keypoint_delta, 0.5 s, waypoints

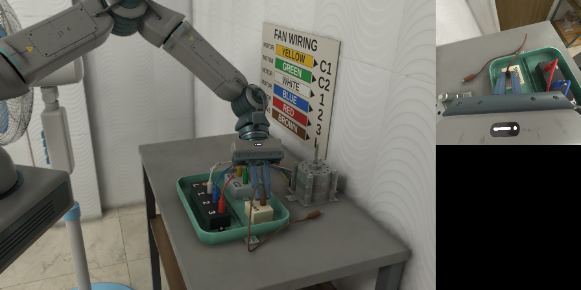R 98 435 725, 10 71 -70, -99 -1 -15, 11. Base. Camera 491, 0 40 92, 100 0 0

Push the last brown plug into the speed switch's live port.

R500502501510499500490499497 B500500500
